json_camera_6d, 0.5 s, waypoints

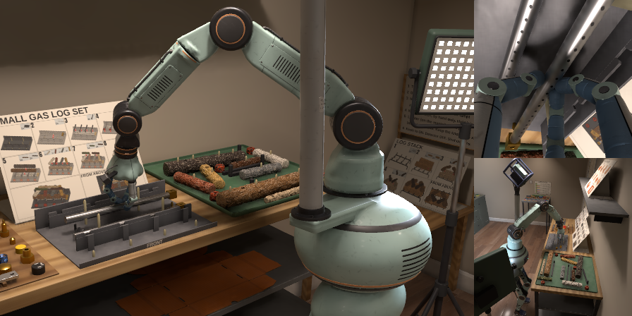R -310 122 1542, -13 88 45, -59 -43 68, 10, tips 0 -19 146, 6 8 142, -5 8 143. Base. Camera 636, 3 -95 -30
{"arm": {"position": [-0.310, 0.122, 1.542], "rotation": [-0.796, 0.181, -0.578, -0.592, -0.434, 0.679], "gripper": 0.010, "thumb": [0.000, -0.019, 0.146], "index": [0.006, 0.008, 0.142], "middle": [-0.005, 0.008, 0.143]}, "base": [0.000, 0.000, 0.000]}

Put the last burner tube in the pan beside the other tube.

{"arm": {"position": [-0.310, 0.138, 1.548], "rotation": [-0.796, 0.195, -0.572, -0.590, -0.458, 0.665], "gripper": 0.000, "thumb": [0.000, 0.002, 0.135], "index": [-0.008, -0.005, 0.131], "middle": [0.009, -0.005, 0.131]}, "base": [0.000, 0.000, 0.000]}
